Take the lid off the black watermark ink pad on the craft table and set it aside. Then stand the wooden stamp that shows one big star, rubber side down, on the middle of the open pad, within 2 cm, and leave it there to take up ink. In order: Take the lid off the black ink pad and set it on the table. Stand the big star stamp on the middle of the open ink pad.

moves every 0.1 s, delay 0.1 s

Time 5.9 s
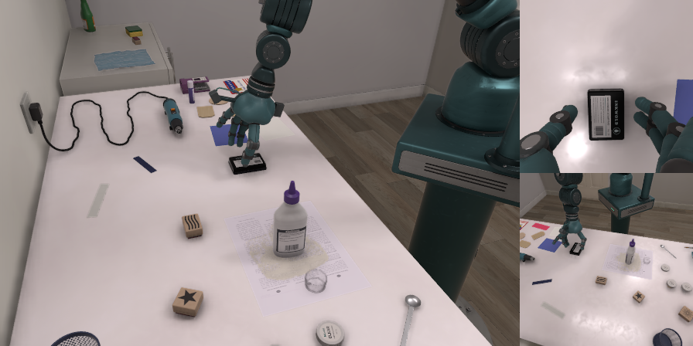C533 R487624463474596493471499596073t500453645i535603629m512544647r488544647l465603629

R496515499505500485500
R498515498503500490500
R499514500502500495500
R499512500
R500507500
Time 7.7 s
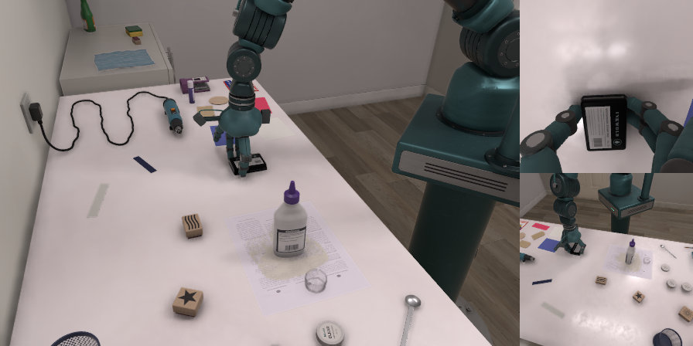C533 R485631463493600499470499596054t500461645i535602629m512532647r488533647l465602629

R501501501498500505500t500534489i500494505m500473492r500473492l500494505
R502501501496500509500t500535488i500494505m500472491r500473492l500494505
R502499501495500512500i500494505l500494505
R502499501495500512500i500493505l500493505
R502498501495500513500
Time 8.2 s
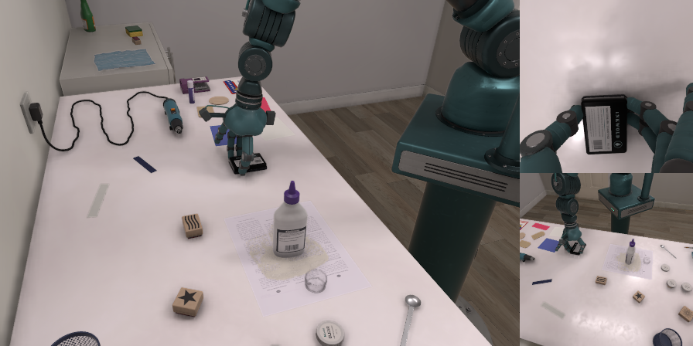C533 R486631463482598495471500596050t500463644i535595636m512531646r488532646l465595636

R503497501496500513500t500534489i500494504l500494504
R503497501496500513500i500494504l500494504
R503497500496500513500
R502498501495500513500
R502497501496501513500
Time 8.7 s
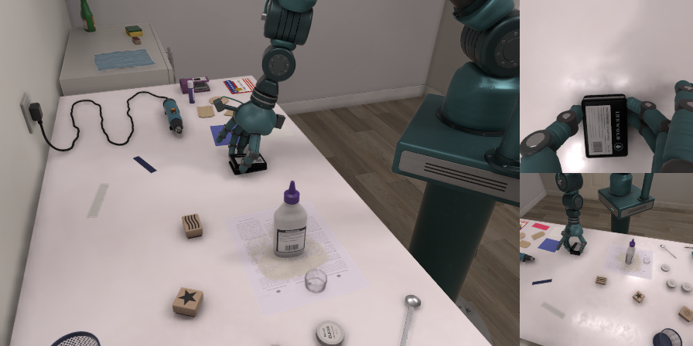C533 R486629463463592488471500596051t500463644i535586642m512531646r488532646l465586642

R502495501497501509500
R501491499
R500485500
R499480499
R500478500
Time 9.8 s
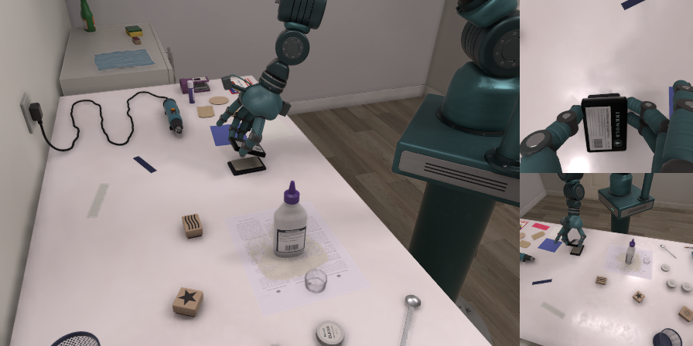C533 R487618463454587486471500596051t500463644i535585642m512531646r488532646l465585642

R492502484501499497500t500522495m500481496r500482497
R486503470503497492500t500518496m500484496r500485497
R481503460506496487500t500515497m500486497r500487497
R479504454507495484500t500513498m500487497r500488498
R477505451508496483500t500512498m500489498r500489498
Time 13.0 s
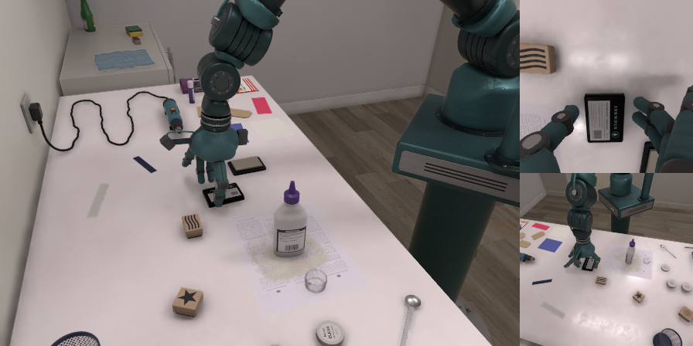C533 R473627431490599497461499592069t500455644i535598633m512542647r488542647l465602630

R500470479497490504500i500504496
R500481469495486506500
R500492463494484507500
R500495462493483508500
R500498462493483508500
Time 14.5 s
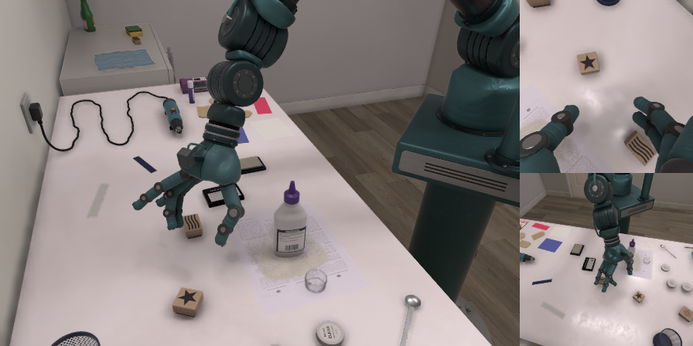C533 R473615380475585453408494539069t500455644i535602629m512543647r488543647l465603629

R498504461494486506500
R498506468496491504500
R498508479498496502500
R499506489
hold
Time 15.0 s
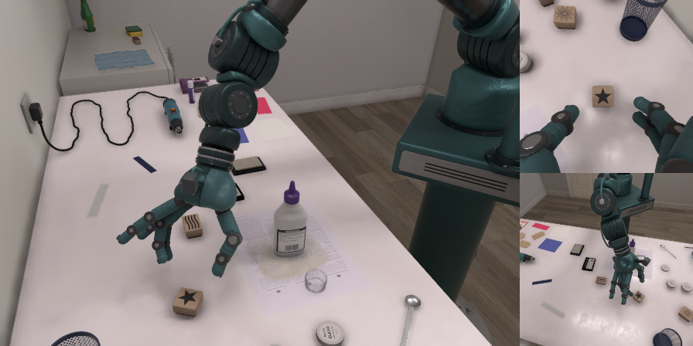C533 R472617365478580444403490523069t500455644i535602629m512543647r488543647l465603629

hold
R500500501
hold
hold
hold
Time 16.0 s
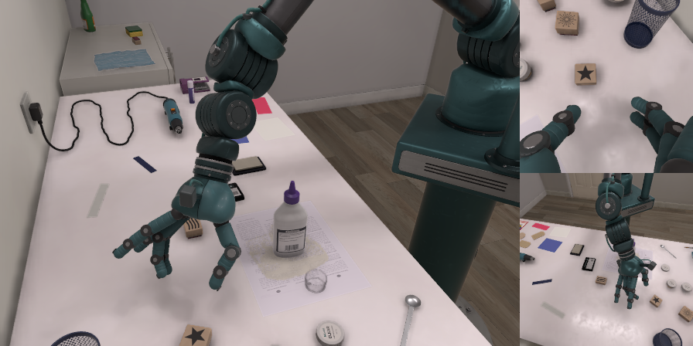C533 R472619359479580443403490521062t500458645i535603629m512539647r488539647l465603629

R500524479499496501500i500500501l500499501
R500523489t500512498i500497503m500490498r500490498l500495504
R501518495t500502500i500500501m500499500r500499500l500501500
R500513500500500500500m500501500l500501499
R500512501i500501499
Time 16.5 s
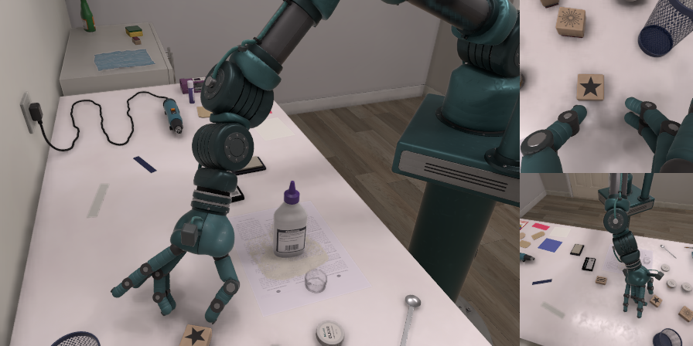C533 R473628352481579442402489517049t500465644i535602630m512532646r488532646l465601631

hold
R500502500i500502498
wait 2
R505499498
R509498495
R511498489
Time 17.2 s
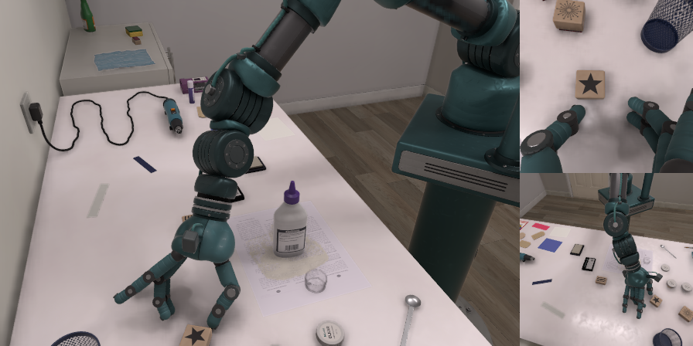C533 R473630352481579442402489517054t500463644i535601631m512535647r488535647l465602629

R507498484
R503500482
R500501484
R498502487
R499502489
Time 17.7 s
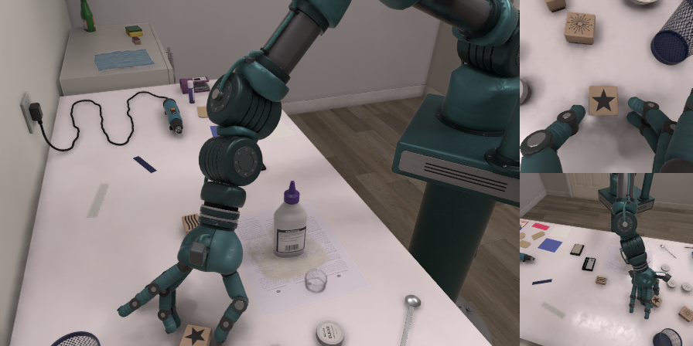C533 R476630345481579442402489517054t500463644i535601631m512535647r488535647l465602629

hold
R500501498
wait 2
Rt500504500i500502498m500496500r500496500
Rt500507500m500493500r500493500
Rt500510500m500490500r500490500
Rt500512500m500488500r500488500
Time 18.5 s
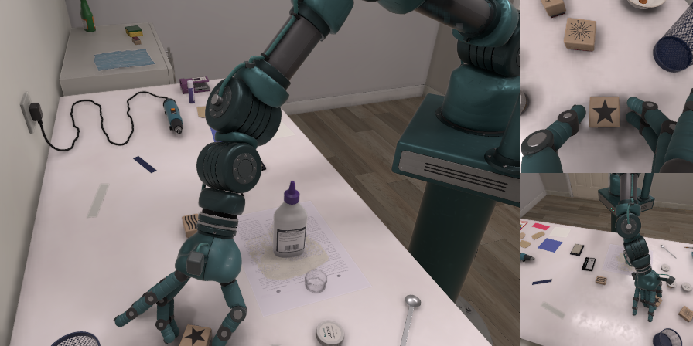C533 R476630342481579442402489517050t500465645i535600631m512533647r488532647l465602629

Rt500503500i500502498m500498500r500498500l500499501
Rt500504499i500499500m500497499r500497499l500496504
Rt500505499i500498501m500496499r500497499l500495504
Ri500498501l500494505
R500497500
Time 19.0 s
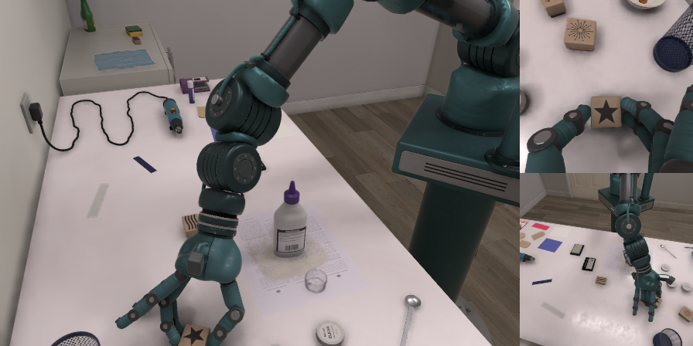C533 R476630342481579442402489517035t500471644i535597634m512526646r488525646l465600631

R500493500i500502498l500494504
R500486501i500503498l500495504
R500480503l500495503
R501478504
R501481505
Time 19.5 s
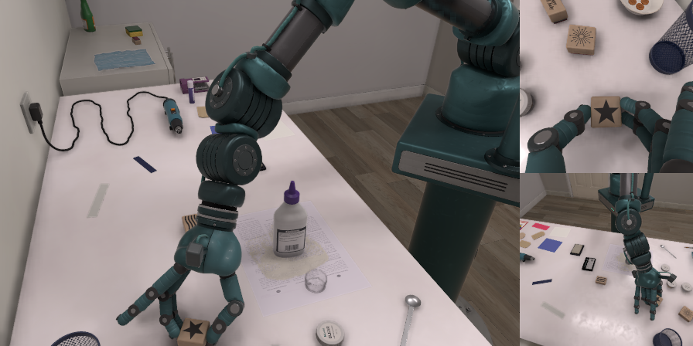C533 R476626343481579442402489517034t500472645i535594637m512525647r488525646l465592637

R501488504
R500494503
hold
hold
hold
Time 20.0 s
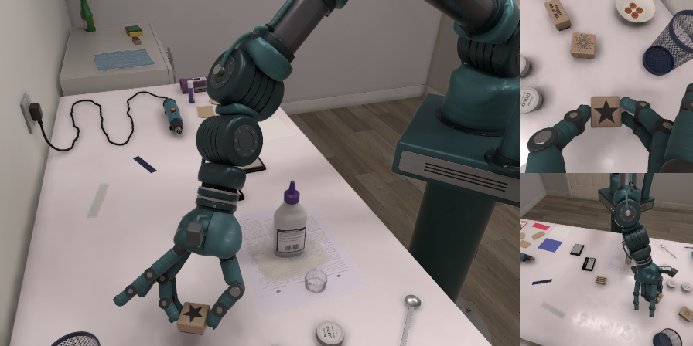C533 R476620344481579442402489517034t500472645i535596635m512525647r488525646l465591638

R499499507
R499497517500501500500
R498495532499503500500
R497493541499506500500
R496493552500510500500
R497491555500514500500
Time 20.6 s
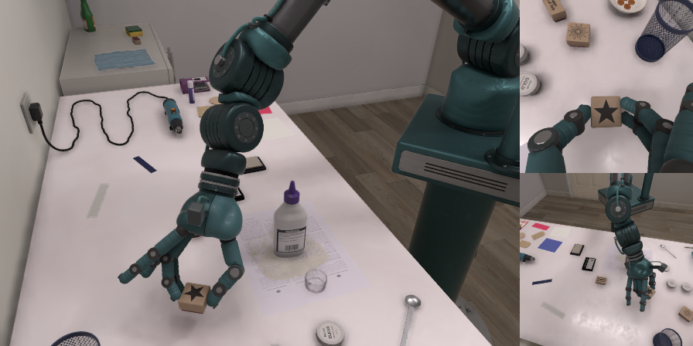C533 R475619354479579442403489521034t500472645i535596635m512525647r488525646l465591638

R497491558501517500500
R497491556500517500500
R497491558500518499500
R498492557500517499500
R499493558501518500500
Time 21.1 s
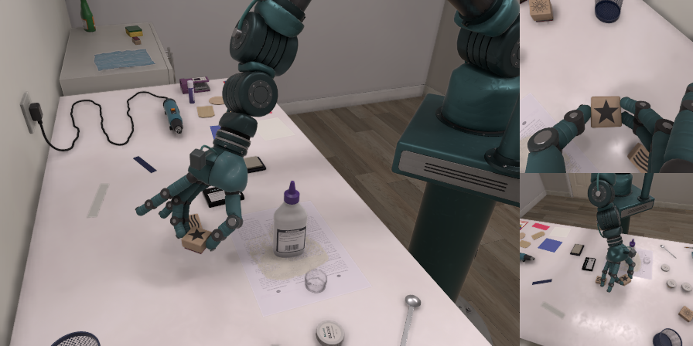C533 R473615382465578449411490545034t500472645i535596635m512525647r488525646l465591638

R501494557501518500500
R505496557501518500500
R508499557500517500500
R513502557500517500500
R515504555500517500500
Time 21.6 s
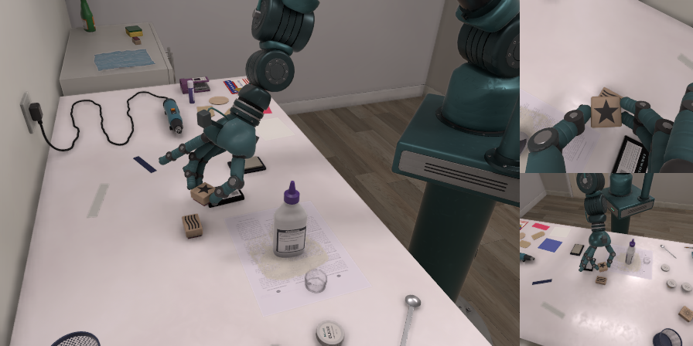C533 R474612410452579462428490569034t500472645i535596635m512525647r488525646l465591638

R518504553501518499500
R519505554501518499500
R520506554501518500500
R519506554500517500500
R520508553500516500500
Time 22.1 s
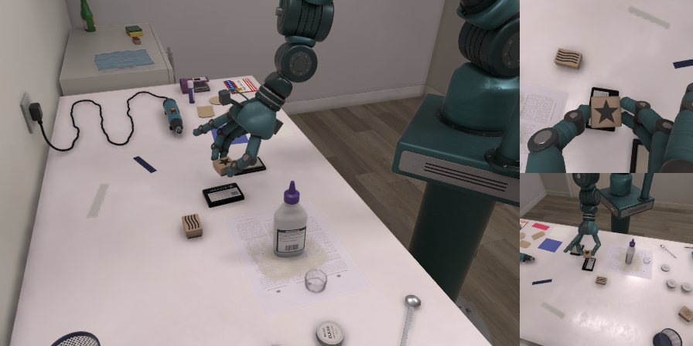C533 R482614437443579477451490587034t500472645i535596635m512525647r488525646l465591638

R519510553500514500500
R517516546501510500500
R514521540501506500500
R509522525
R505521513
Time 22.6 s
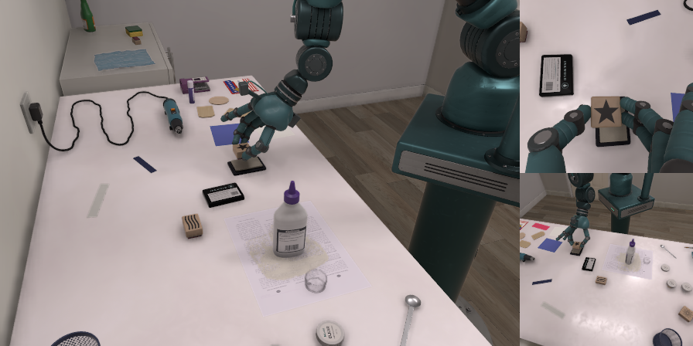C533 R490620460439579489470489595034t500472645i535596635m512525647r488525646l465591638

R501516503
R500512501
R500507500
hold
hold
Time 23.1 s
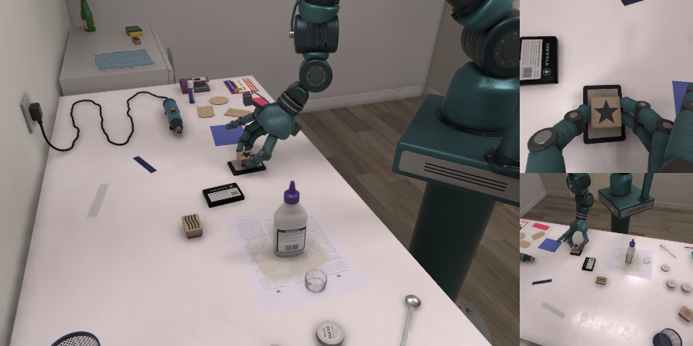C533 R491628464439579490470489595034t500472645i535596635m512525647r488524646l465591638

hold
Rt500502500m500498500r500499500
R500502500t500500499m500499500r500499500
Rt500499500m500501500r500501500
Rt500499500m500501500r500501500
Rt500499500m500501500r500502500
Rt500498500m500501500r500502500
Rt500494500m500505500r500505500l500501500
R500499500t500492500i500503497m500507500r500507500l500506496
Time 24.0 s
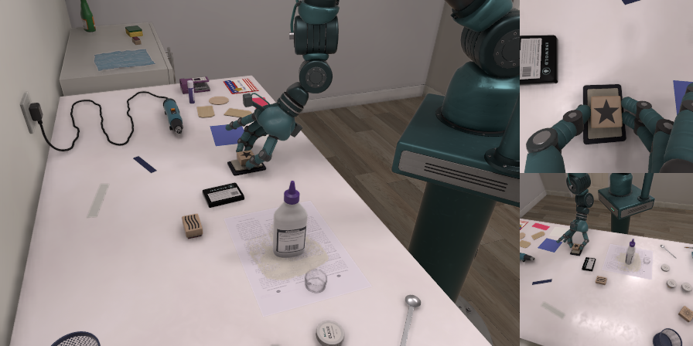C533 R491628464439579490470489595038t500470644i535596635m512527647r488526647l465591638

R500492500t500494500i500505496r500507500l500508494
R501483500l500509493
R503471501i500507494
R505462502i500504496r500501500l500505496
R508455503
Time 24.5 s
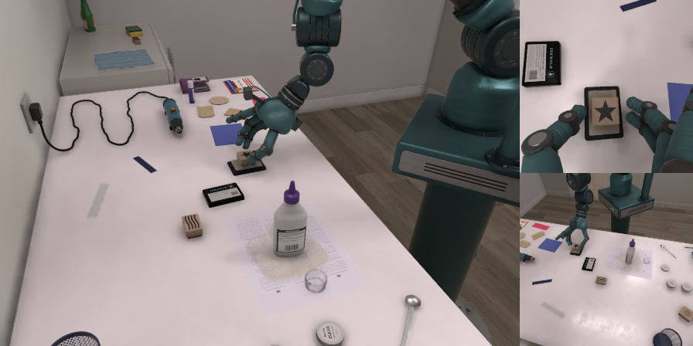C533 R492623464439579490470489595051t500465644i535600632m512533647r488534647l465600631

R510456503i500501499
R509463503
R507475502
R503487501
hold
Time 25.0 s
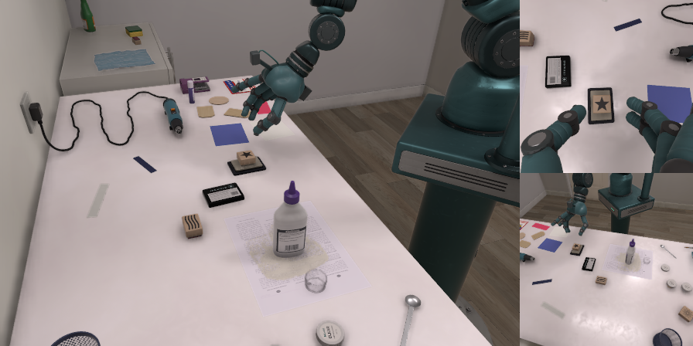C533 R496604465439579490470489595051t500464644i535603629m512534647r488534647l465602629

R500500500
hold
hold
hold
hold
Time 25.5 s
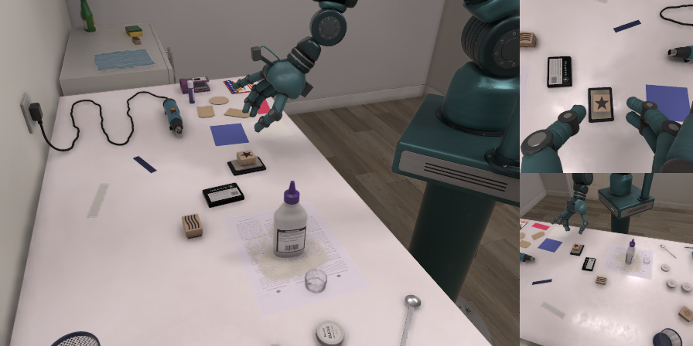C533 R496603465439579490470489595051t500464644i535603629m512534647r488534647l465602629

hold
hold
hold
hold
hold
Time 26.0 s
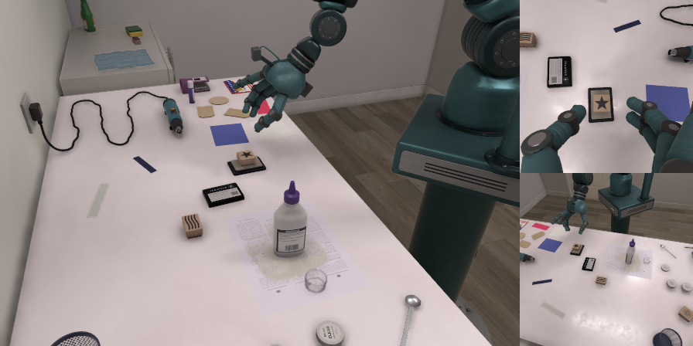C533 R496603465439579490470489595051t500464644i535603629m512534647r488534647l465602629

done
